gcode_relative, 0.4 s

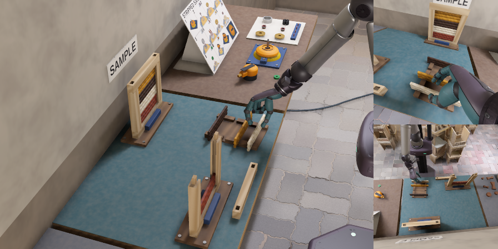R 503 31 925, 3 47 -88, 100 -7 0, 31, tips 15 24 125, 24 69 126, 7 70 125, -10 41 66, -22 39 59. Base. Camera 221 1467 1999, 29 -75 -60, -94 -34 -2

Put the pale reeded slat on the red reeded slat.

G91 G1 X2.8 Y13.1 Z-23.1 A0.0 B0.0 C0.0 S18.9
M100 (thumb) -0.1 6.4 -0.3
M100 (index) 0.0 -6.0 0.0
M100 (middle) 0.1 -4.4 -0.6
